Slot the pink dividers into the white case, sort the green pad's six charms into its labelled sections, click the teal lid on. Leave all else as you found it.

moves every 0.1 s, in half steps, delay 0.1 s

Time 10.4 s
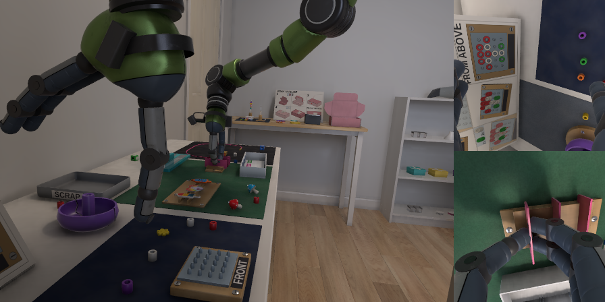C510 R496547480502599510518490598000t500494644i512507646m488507646e559451444 L470516325451587511585550481126t500575645i512426647m488426647e568457315

R501454498t500526483
R501460498
R502476499
hold
hold
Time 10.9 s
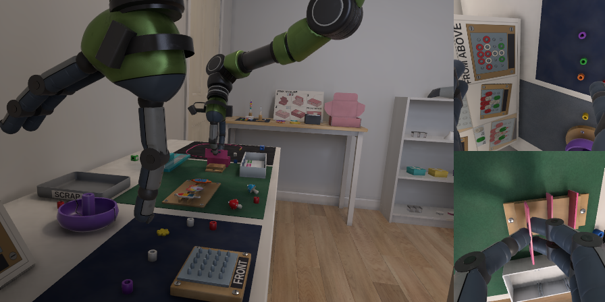C510 R496540479502599510518490598000t500494643i512507646m488507646e562452442 L470516325451587511585550481126t500575645i512426647m488426647e568457315

hold
R527498518502498499500
R554496540502496501500
R584496561504496501500
R598496574504496501500
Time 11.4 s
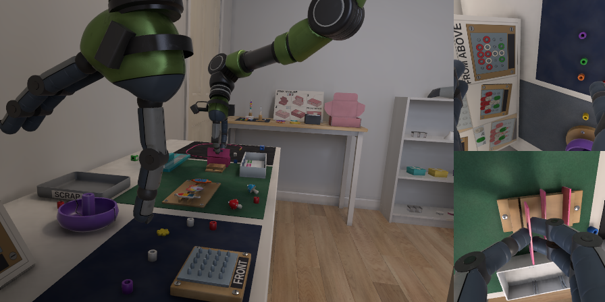C510 R501540483502599511516489598000t500494643i512507646m488507646e566453442 L469516325452587511585550481126t500575645i512426647m488426647e568457315

R606496580504494499500
R608498579506494498500
R598496574
R584498561506496498500
R556496539
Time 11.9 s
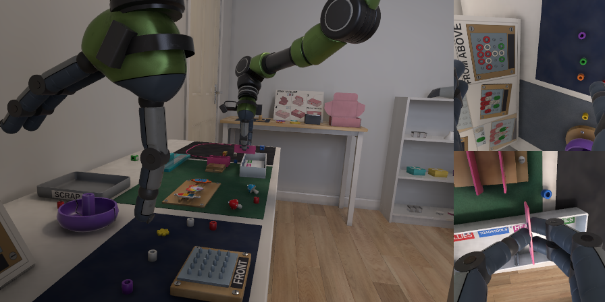C510 R522539499501599514513486598000t500494643i512507646m488507646e572454443 L470516325451587511585550481126t500575645i512426647m488426647e568457315

R530498519
hold
hold
hold
R499504498499500490500
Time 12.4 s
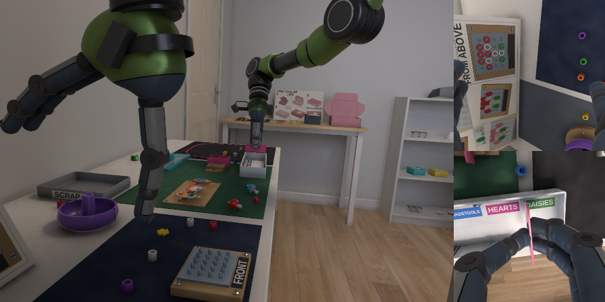C510 R527539503501599515512485598000t500494643i512507646m488507646e573454443 L470516325451587511585550481126t500575645i512426647m488426647e568457315

R499508496499500482500
R499512496499500482500
R499512496
R501510498
R500508500
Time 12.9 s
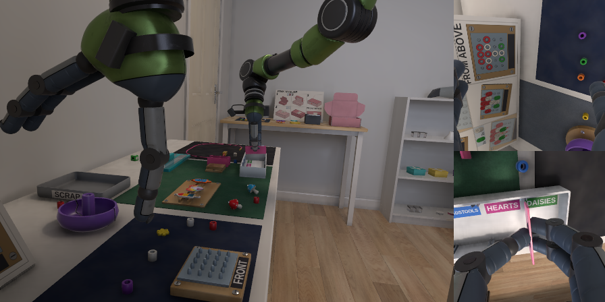C510 R527541503510598515510484598000t500494643i512507646m488507646e570453446 L470516325451587511585550481126t500575645i512426647m488426647e568457315

R498504501
R496502499501500502500
R499502498500500508500
R503506497501500512500t500526484i500475486m500475486
R506512498502500514500
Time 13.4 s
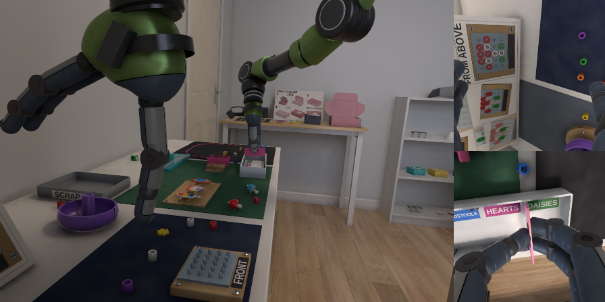C510 R526543503508599515511484598000t500494643i512507646m488507646e570453446 L470516325451587511585550481126t500575645i512426647m488426647e568457315

R506516498501500512500
R506520498
R503524497
R502522499
R502518499
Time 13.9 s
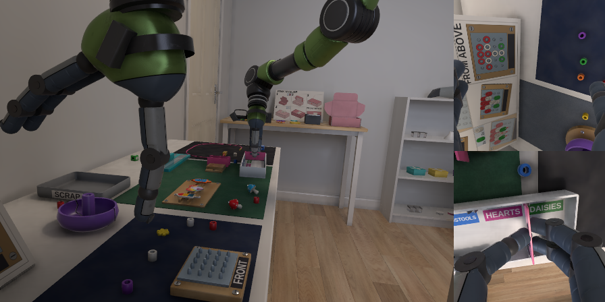C510 R527547503502599515512485598000t500494644i512506646m488507646e571453446 L470516325451587511585550481126t500575645i512426647m488426647e568457315

R502512499
R502506499
hold
hold
R501500498
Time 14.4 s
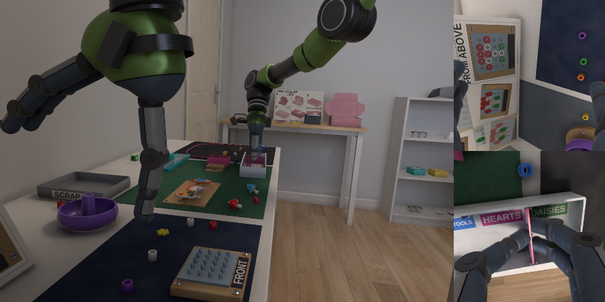C510 R527549503502599515512485598000t500494644i512506646m488507646e571453447 L470516325451587511585550481126t500575645i512426647m488426647e568457315

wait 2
Rt500514493i500487494m500487494
R502500499t500499500i500499500m500499500
Rt500499500i500501500m500501500
Rt500498500i500503500m500503500
Rt500497500i500504500m500504500
Rt500495500i500505500m500505500
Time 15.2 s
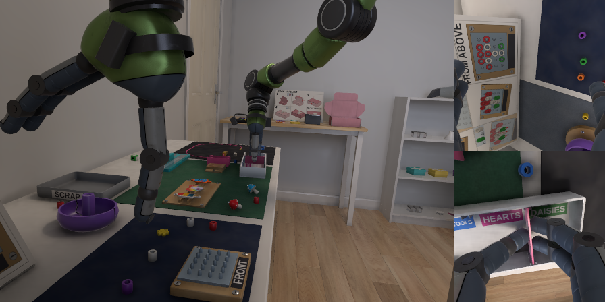C510 R527549503502599515512485598001t500491644i512509646m488509646e571453447 L470516325451587511585550481126t500575645i512426647m488426647e568457315

Rt500495501
Rt500496501i500503500m500503500
hold
hold
R501486498t500499500
R501466498
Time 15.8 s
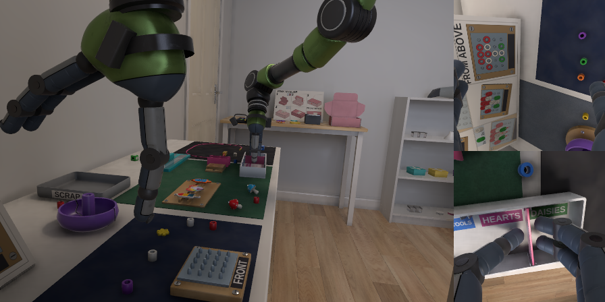C510 R527549503502599515512485598011t500485645i512514646m488514646e571453447 L470516325451587511585550481126t500575645i512426647m488426647e568457315

R487454491
R463456479498502501500
R437468463496504501500
R415480452496504501500
R403488445496506501500
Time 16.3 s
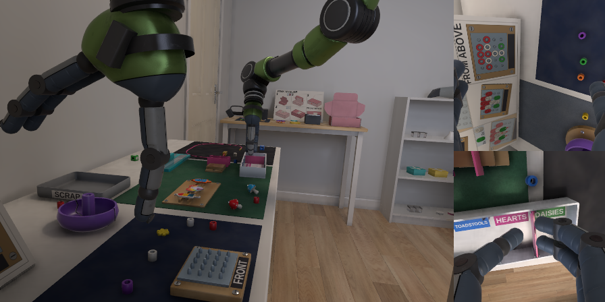C510 R520542499502599514513486598012t500485645i512514646m488514646e569453444 L470516325451587511585550481126t500575645i512426647m488426647e568457315

R400494441494506502500
R405494446
R417494451495504503500
R439494464
R467496478
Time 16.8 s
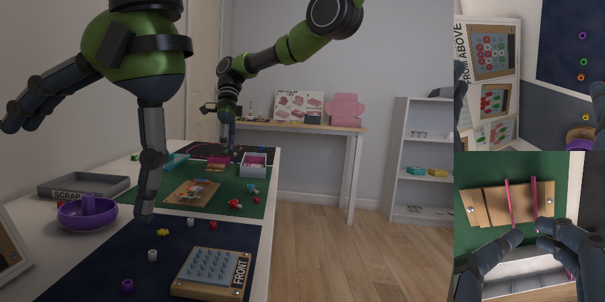C510 R500541489502599511517489598012t500485645i512514646m488514646e561451446 L470516325451587511585550481126t500575645i512426647m488426647e568457315

hold
hold
hold
R502514499
R502528499499502498500
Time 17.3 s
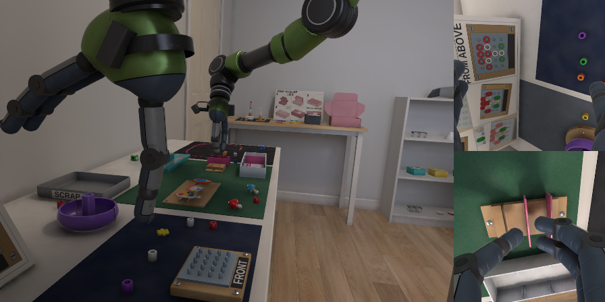C510 R497541487501599511517489598012t500485645i512514646m488514646e560451446 L470516325451587511585550481126t500575645i512426647m488426647e568457315

R502540499
R502540499
R502528499
hold
hold
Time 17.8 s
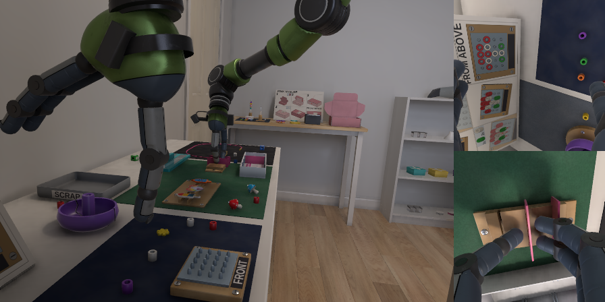C510 R498548487503599510518490598012t500485645i512514646m488514646e557449449 L470516325451587511585550481126t500575645i512426647m488426647e568457315

hold
hold
hold
Rt500504500i500496500m500496500
hold
Rt500504500i500495500m500495500
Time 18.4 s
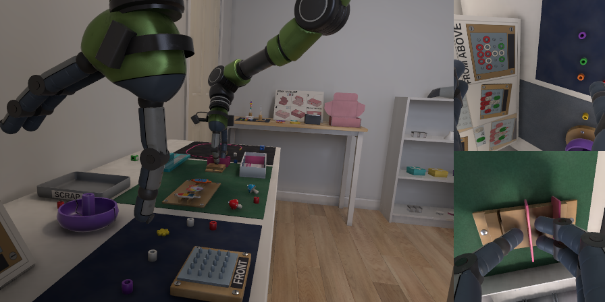C510 R498548487502599510518489598009t500487645i512512646m488513646e557449449 L470516325451587511585550481126t500575645i512426647m488426647e568457315

Rt500504500i500495500m500495500
Rt500504500i500495500m500495500
Rt500504500i500495500m500495500
R501490498t500504498i500496498m500496498
R501474498t500516491i500488493m500488493
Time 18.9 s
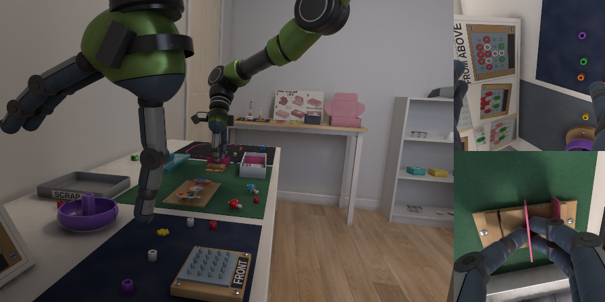C510 R498548487502599510518489598000t500491646i512507647m488507647e557449449 L470516325451587511585550481126t500575645i512426647m488426647e568457315

R501460498t500527483i500479488m500479488
R502454499t500529481i500477487m500477487
R502462499t500527482
R502476499
hold
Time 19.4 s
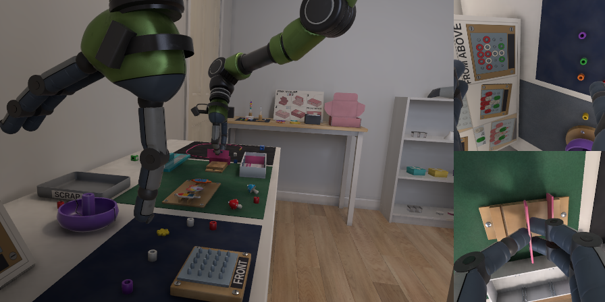C510 R497541487502599510518489598000t500494644i512506646m488506646e560451446 L470516325451587511585550481126t500575645i512426647m488426647e568457315

Ri500477487
hold
hold
R533498502500498500500
R570496507502496499500
R606498510502492499500
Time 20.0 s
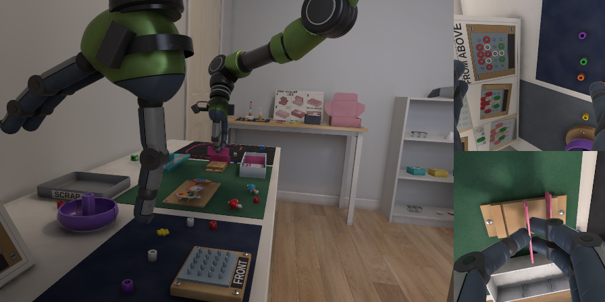C510 R500540487502599510517489598000t500494643i512506646m488506646e563452444 L469516325452587511585550481126t500575645i512426647m488426647e568457315

R625498513504492499500
R623498511504492499500
R608498509504494499500
R570498507
hold
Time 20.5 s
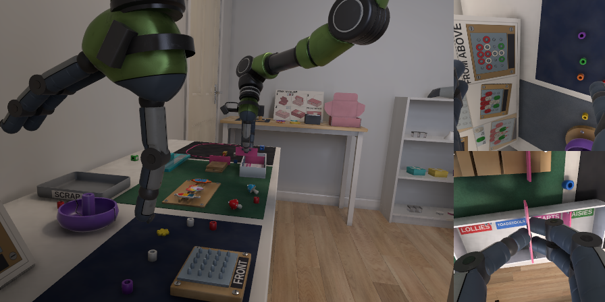C510 R523540489502599512512487598000t500494643i512506646m488506646e577456435 L470516325451587511585550481126t500575645i512426647m488426647e568457315

R511498501
hold
hold
hold
R501502498499500490500
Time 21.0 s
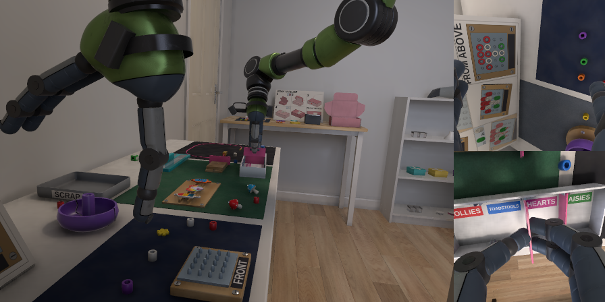C510 R526540490502599513512487598000t500494643i512506646m488506646e577456435 L469516325452587511585550481126t500575645i512426647m488426647e568457315

R501504498497500482500
R499508498497500482500
R500510500
R500510500
R502508499
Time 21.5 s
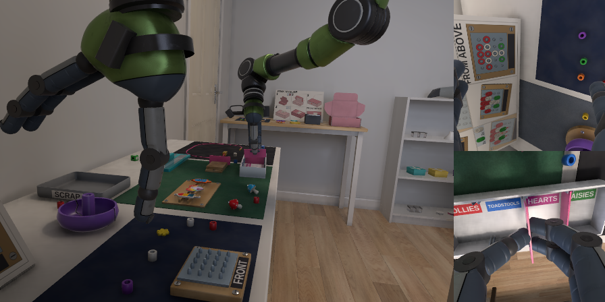C510 R526541489511599511511487599000t500494643i512506646m488506646e574455438 L469516325452587511585550481126t500575645i512426647m488426647e568457315

R498504499
R498502499501500504500t500526484m500476487
R498502499502500508500
R502504499501500512500
R506512498501500512500
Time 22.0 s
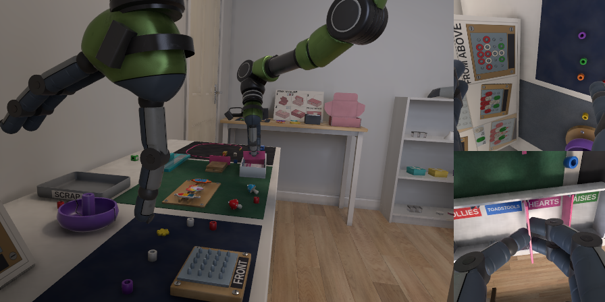C510 R525543489509599512511487599000t500494644i512506646m488506646e574455438 L470516325451587511585550481126t500575645i512426647m488426647e568457315

R506518498501500512500
R506522498
R506524498
R504522499
R502518499
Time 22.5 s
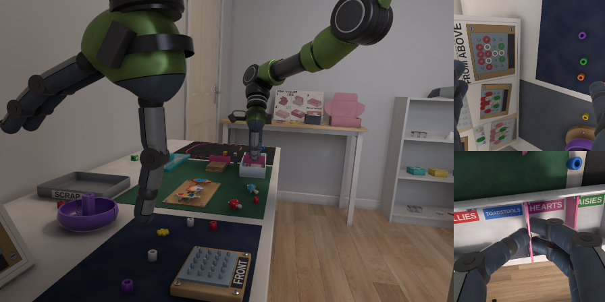C510 R526547489503599512512487599000t500494644i512506646m488506646e575455437 L470516325451587511585550481126t500575645i512426647m488426647e568457315

R502512499
R502508499
hold
hold
hold
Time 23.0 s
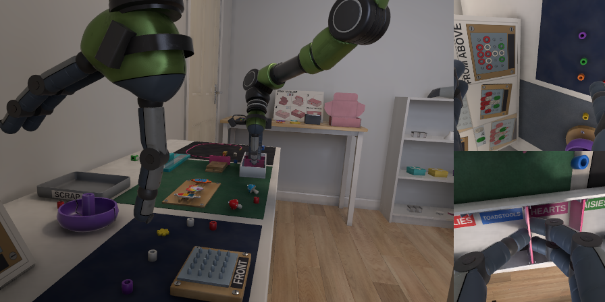C510 R526549490503599513512487599000t500494644i512506646m488506646e575455438 L470516325451587511585550481126t500575645i512426647m488426647e568457315

Rt500520488i500482490m500482490
Rt500507497i500493497m500493497
Rt500499500i500501500m500501500
Rt500498500i500502500m500502500
Rt500497500i500503500m500503500
Rt500496500i500504500m500504500
hold
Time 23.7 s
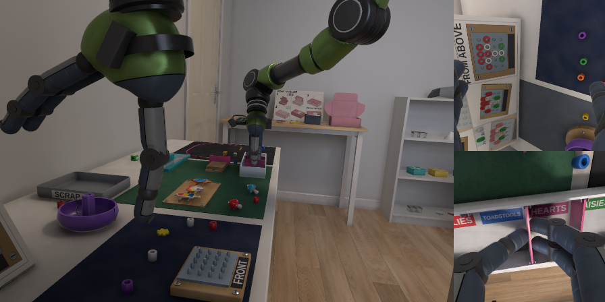C510 R526549489503599512512487599002t500490644i512509646m488509646e574455438 L470516325451587511585550481126t500575645i512426647m488426647e568457315

Ri500503500m500504500
R501494498t500498501i500503500
R501476498t500498501
R496458499t500498501i500502501
R468452504500502500500t500498501m500501501
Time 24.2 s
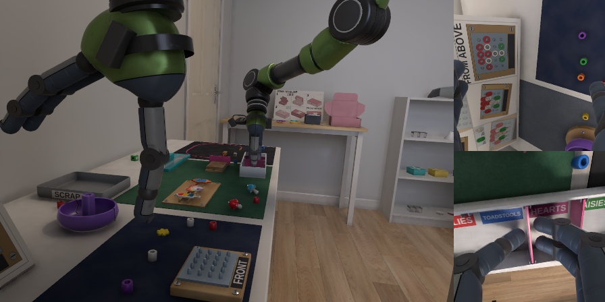C510 R526547489503599513512487599010t500486645i512513646m488513646e575456437 L470516325451587511585550481126t500575645i512426647m488426647e568457315

R434460509499504502500
R401474516499506502500
R383484518497506503500
R387490517496506501500
R404492513
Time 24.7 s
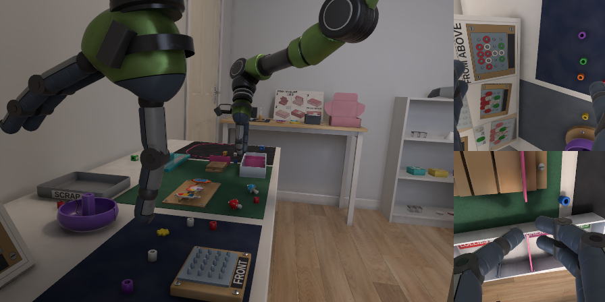C510 R512541492502599512514488598012t500485646i512515647m488514647e568453443 L470516325451587511585550481126t500575645i512426647m488426647e568457315

R440494507499504502500
hold
R494496500
hold
hold
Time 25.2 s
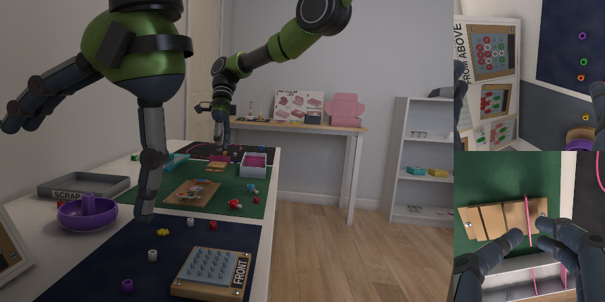C510 R499540494502599510517489598012t500485646i512515647m488514647e558449450 L470516325451587511585550481126t500575645i512426647m488426647e568457315

hold
R500514500
R501528502
R501540502
R502540501
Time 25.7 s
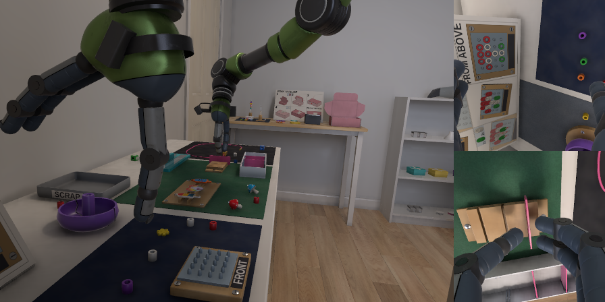C510 R499543494501599510517489598012t500485646i512515647m488514647e556447452 L470516325451587511585550481126t500575645i512426647m488426647e568457315

R502528499
hold
hold
hold
hold
Rt500505500i500495500m500494500
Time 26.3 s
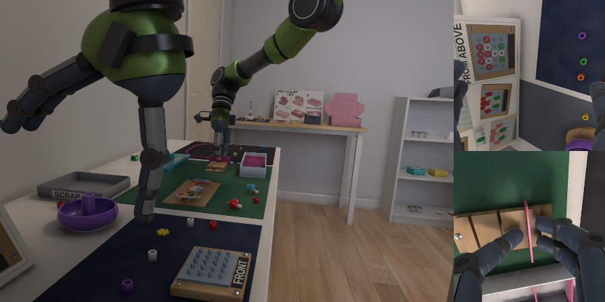C510 R499548494501599510517489598012t500485646i512515647m488514647e554446454 L470516325451587511585550481126t500575645i512426647m488426647e568457315

hold
Rt500505500i500494500m500494500
Rt500505500i500494500m500494500
Rt500505500i500494500m500495500
Rt500506497i500495497m500494497
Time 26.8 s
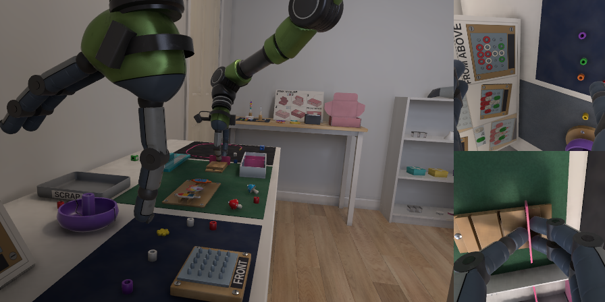C510 R499548494501599510517489598000t500491646i512508647m488507647e554446454 L470516325451587511585550481126t500575645i512426647m488426647e568457315

Rt500518489i500486492m500486492
Rt500528481i500478487m500477486
R502490499t500529480i500477487m500476486
R502474499t500528482
R502460499t500527482
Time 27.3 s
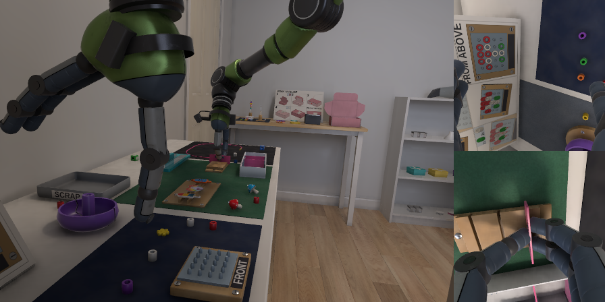C510 R499547495501599510517489598000t500494644i512506646m488506646e555446454 L470516325451587511585550481126t500575645i512426647m488426647e568457315

R501454498
R501460498m500475486
R501474498
hold
hold
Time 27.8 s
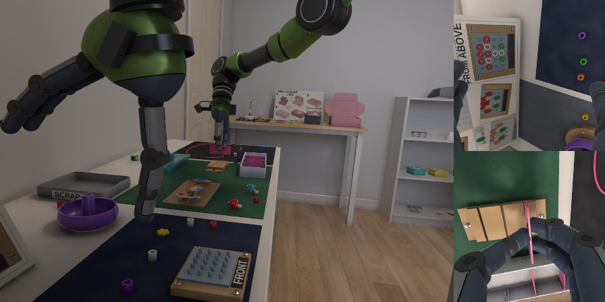C510 R499540494501599510517489598000t500494644i512506646m488506646e558449450 L470516325451587511585550481126t500575645i512426647m488426647e568457315

hold
R521498486502498499500
R542498470
R568498451503496497500
R582498441504494499500
R591498435506492498500
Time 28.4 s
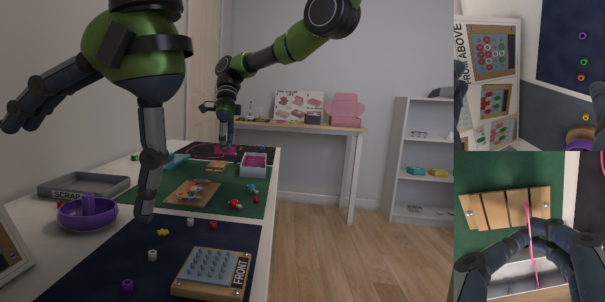C510 R506540490502599512515488598000t500494644i512506646m488506646e567453442 L470516325451587511585550481126t500575645i512426647m488426647e568457315

R592498434
R582498441504494499500
R568498451
R541498469501496498500
R523498484
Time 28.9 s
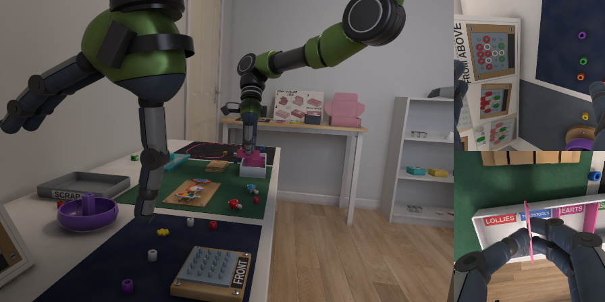C510 R522540477502599515511485598000t500494644i512506646m488506646e582457427 L470516325451587511585550481126t500575645i512426647m488426647e568457315

hold
hold
hold
hold
R500504500500500494500
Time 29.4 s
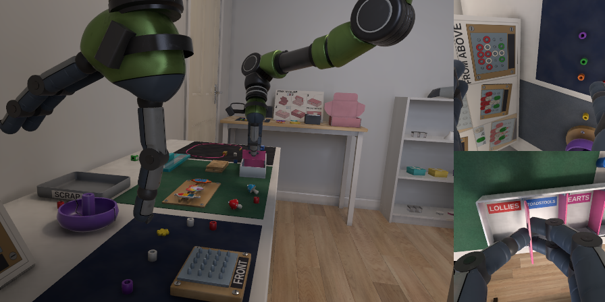C510 R524540476503599515510485598000t500494644i512506646m488506646e583457427 L470516325451587511585550481126t500575645i512426647m488426647e568457315

R500506500498500486500
R500510500498500486500
R500510500t500526483i500476486m500475485
R500510500499500496500
R500508500
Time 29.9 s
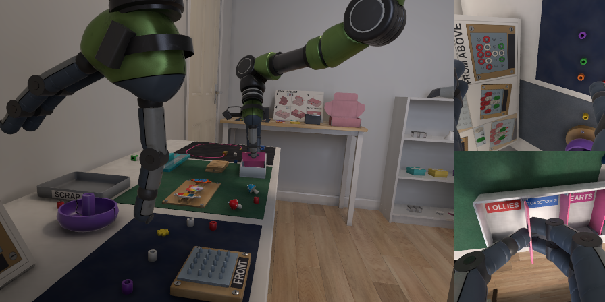C510 R524542476510599514509485598000t500494644i512506646m488506646e579457430 L469516325452587511585550481126t500575645i512426647m488426647e568457315

R500506500500500500500
R498502501501500502500
R499504498502500508500
R502506499501500512500
R506512498502500514500
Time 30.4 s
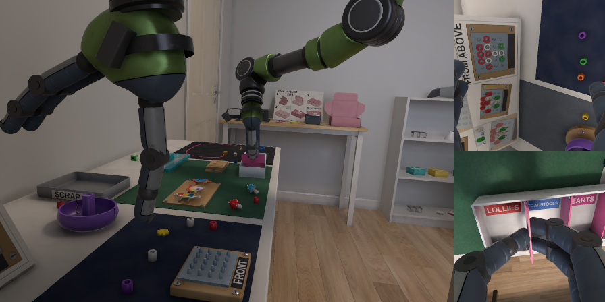C510 R523543476507599514510485598000t500494644i512506646m488506646e580457429 L470516325451587511585550481126t500575645i512426647m488426647e568457315

R506516498501500512500
R506522498
R504524499501500504500
R502522499
R500518500
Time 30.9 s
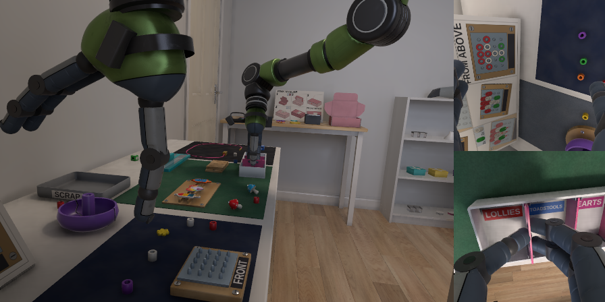C510 R524547476502599515510485598000t500494644i512506646m488506646e581457429 L470516325451587511585550481126t500575645i512426647m488426647e568457315

R500512500
R502508499
hold
hold
hold
Rt500514493i500487494m500487494
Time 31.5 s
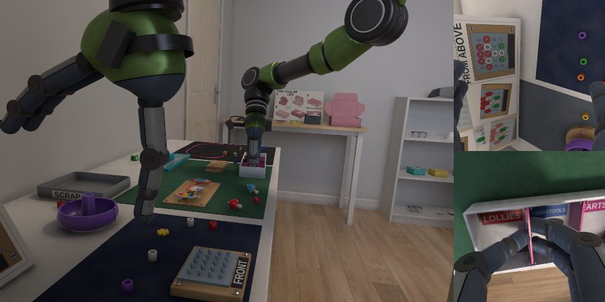C510 R524549476502599515510485598000t500494644i512506646m488506646e580457429 L470516325451587511585550481126t500575645i512426647m488426647e568457315

Rt500499500i500499500m500499500
Rt500499500i500501500m500501500
Rt500498500i500503500m500503500
Rt500497500i500504500m500504500
Rt500492500i500508500m500509500
Rt500484501i500515500m500516500
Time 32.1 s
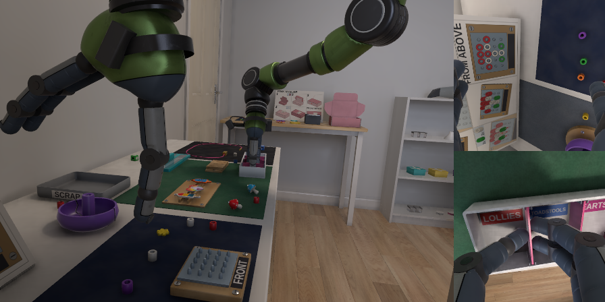C510 R524549476502599515510485598003t500489644i512510646m488510646e580457429 L470516325451587511585550481126t500575645i512426647m488426647e568457315

hold
Ri500509500
hold
hold
Rt500499500
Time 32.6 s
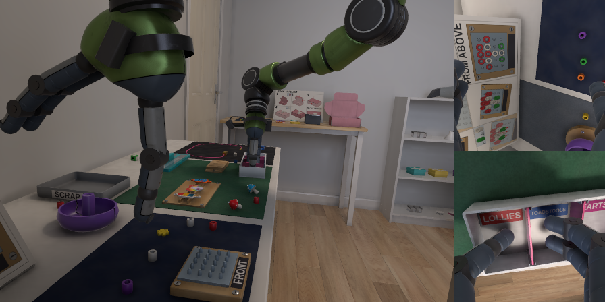C510 R524549476502599515510485598033t500474645i512525646m488525646e580457429 L470516325451587511585550481126t500575645i512426647m488426647e568457315

R502486499
R502462499
R499452480498498501500
R489458443496496501500
R483478405494492500500
R477490382494490500500
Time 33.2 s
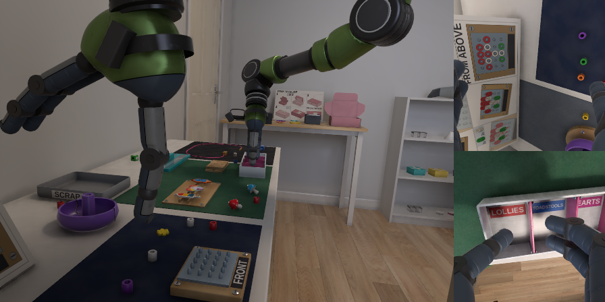C510 R523543472501599514509486599034t500474645i512525646m488525646e584457425 L470516325451587511585550481126t500575645i512426647m488426647e568457315

R476498370494488500500
R475502366492488500500
R477504365492488500500
R475504366490488501500
R475502366490488503500
